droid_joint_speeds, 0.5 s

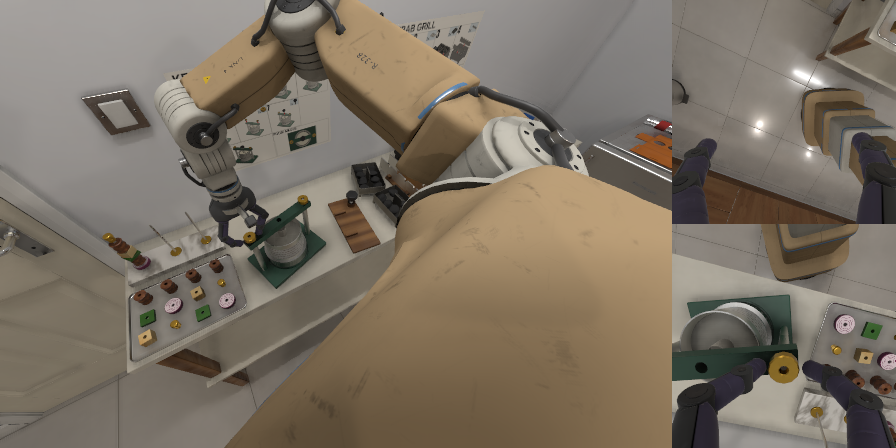R joints 107 21 -124 93 -61 14 86, 419 -222 187, 0 0 -100, 26 96 0, 34, tips 0 -25 146, 0 25 147. L joints -23 140 17 110 -57 36 -130, 346 419 344, 0 0 -100, 0 -100 0, 126, tips 0 75 146, 0 -74 147. Torso joints 647. Base. Head -56 52. Camera 58 -61 660, 34 -52 -79, -83 -56 0

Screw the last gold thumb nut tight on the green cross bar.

[0.02, -0.02, -0.04, 0.00, 0.03, 0.02, -2.11, 0.73, 0.000, 0.000, 0.000, 0.000, 0.000, 0.000, 0.00, 0.00, 0.00, 0.00, 0.00, 0.00, 0.00, 0.00, 0.000, 0.000, 0.000, 0.000, 0.000, 0.000, 0.000, 0.000, 0.000, 0.000, 0.00, 0.00]
